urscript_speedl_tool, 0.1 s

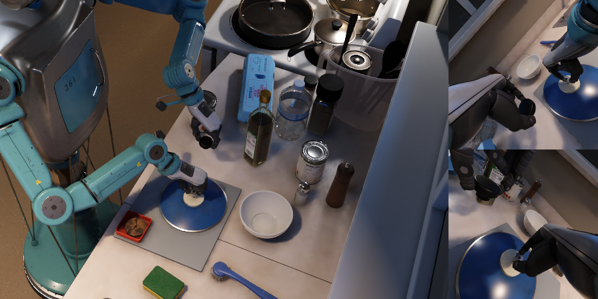R -2 1375 973, 4 100 5, 98 -3 -18, 6, tips 15 32 124, 16 62 125, 7 44 63. L 28 1301 1096, 0 100 0, -86 0 52, 20, tips 15 -22 124, 15 -71 126, 6 -45 63. Camera 1448, 5 77 63, 100 -6 0

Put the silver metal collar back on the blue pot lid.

speedl(in_tool([-0.003, -0.002, 0.023, 0.00, 0.00, 0.00]), a=5) # right
rq_move(255) # right
set_thumb([0.000, 0.000, 0.000]) # right
set_index([0.000, 0.000, 0.000]) # right
set_middle([0.000, 0.000, 0.000]) # right
speedl(in_tool([0.000, 0.000, 0.000, 0.00, 0.00, 0.00]), a=5) # left
rq_move(240) # left
set_thumb([0.000, 0.000, 0.000]) # left
set_index([0.000, 0.000, 0.000]) # left
set_middle([0.000, 0.000, 0.000]) # left
